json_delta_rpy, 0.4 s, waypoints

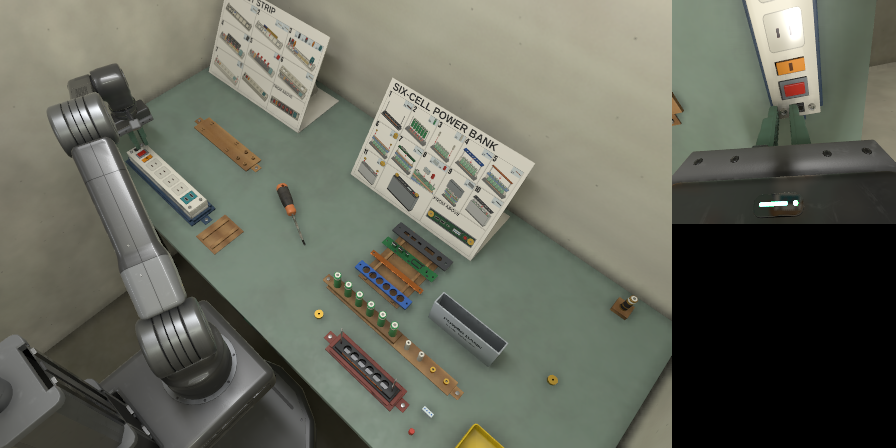R 339 643 877, 0 0 -100, -99 11 0, 13. Base. Camera 31 -435 1944, 39 38 -84, 70 -72 1

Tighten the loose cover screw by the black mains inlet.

{"arm": {"position": {"x": 0.4, "y": -0.4, "z": 1.1}, "rotation": {"roll": 0.0, "pitch": 0.0, "yaw": 12.0}}, "base": {"forward": 0.0, "left": -0.5, "turn_left": 0.0}}
